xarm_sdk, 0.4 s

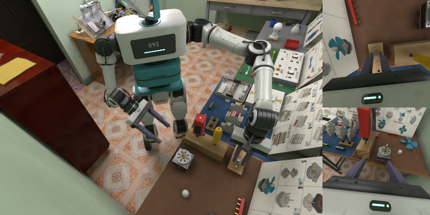R 450 -26 117, 45 65 -62, 82 -57 0, 82. L 610 278 50, 9 -8 -99, -65 -76 0, 23. Base. Camera 863 -25 759, -66 1 -75, 13 99 -10
right.set_servo_cartesian([450.1, -25.9, 116.5, -179.8, -51.9, 55.0])
right.set_gripper_position(543)
left.set_servo_cartesian([609.7, 277.5, 50.3, 179.8, -7.0, -40.2])
left.set_gripper_position(153)
base.move(0.0, 0.0, 0.0)

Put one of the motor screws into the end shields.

right.set_servo_cartesian([450.0, -25.8, 116.5, -179.9, -52.0, 55.1])
left.set_servo_cartesian([609.6, 277.5, 45.3, 179.9, -7.0, -40.2])
